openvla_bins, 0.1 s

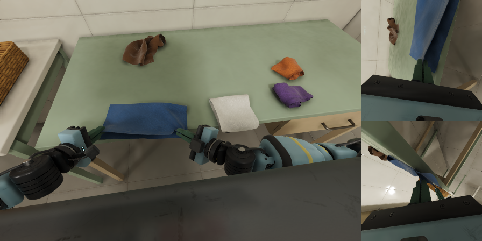R 0 41 512, -73 -32 60, -25 95 21, 2. L -276 34 512, 19 -44 88, 3 90 44, 2. Base. Head -8 58. Camera 1282, 0 -53 -85

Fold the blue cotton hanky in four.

128 128 128 128 128 128 30 128 128 128 128 128 128 39 128 128 128 128 128
